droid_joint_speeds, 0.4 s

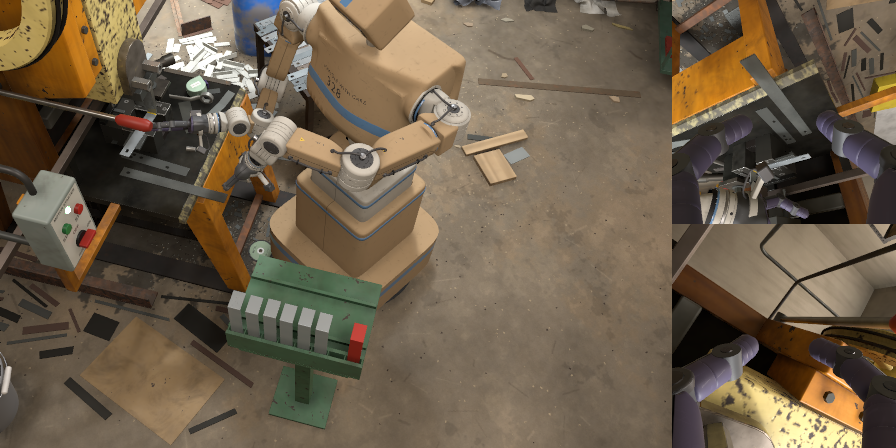R joints 15 13 -37 107 68 -13 -46, 522 -340 210, 87 -47 15, 19 59 79, 36, tips 0 -27 146, 0 26 147. L joints 97 -4 -80 66 -73 -1 -15, 461 -66 175, 14 -46 -88, 99 12 10, 46, tips 0 32 146, 0 -31 146. Torso joints 321. Base. Camera 1111 885 1655, -42 -37 -83, -71 70 5

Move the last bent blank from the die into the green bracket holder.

[-0.03, -0.29, 0.29, -0.82, -0.06, 0.20, 0.95, 0.71, 0.000, 0.000, 0.000, 0.000, 0.000, 0.000, 0.00, 0.00, 0.00, 0.00, 0.00, 0.00, 0.00, 0.63, 0.000, 0.000, 0.000, 0.000, 0.000, 0.000, 0.000, 0.000, 0.000, 0.000]
